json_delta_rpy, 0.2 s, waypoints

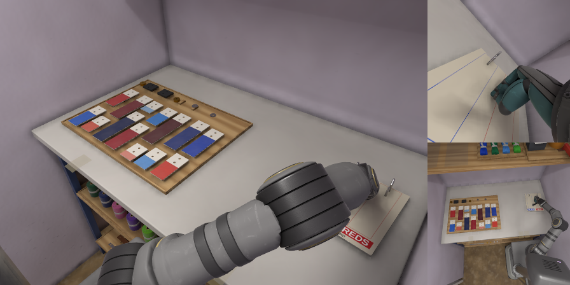R 620 -152 20, 15 -1 -99, 99 -7 15, 0, tips 18 36 68, 15 36 103, 5 37 63. Base. Camera -29 -243 651, 58 53 -62, 65 -76 -4

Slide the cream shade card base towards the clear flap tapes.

{"arm": {"position": {"x": -25.0, "y": 0.2, "z": -13.0}, "rotation": {"roll": 0.1, "pitch": 4.1, "yaw": 0.1}, "thumb": {"thumb_x": 0.1, "thumb_y": 0.7, "thumb_z": 0.2}, "index": {"index_x": 1.1, "index_y": -4.8, "index_z": -2.4}, "middle": {"middle_x": 0.1, "middle_y": -0.2, "middle_z": 0.1}}, "base": {"forward": 0.0, "left": -0.5, "turn_left": 0.0}}
